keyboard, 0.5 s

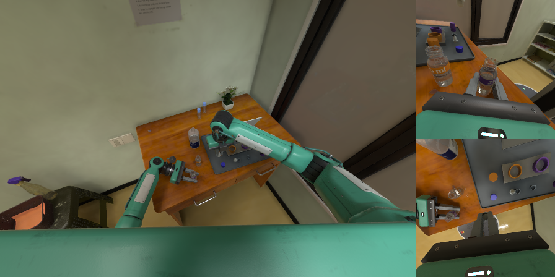R 52 619 397, 1 100 0, 96 -1 26, 11. L -65 755 333, 93 33 -15, -16 1 -99, 31. Base. Head -1 52. Camera 776, 0 79 62, 100 0 0

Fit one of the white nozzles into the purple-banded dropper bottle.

R> a97 f11 s47 q10 x3 L> x5
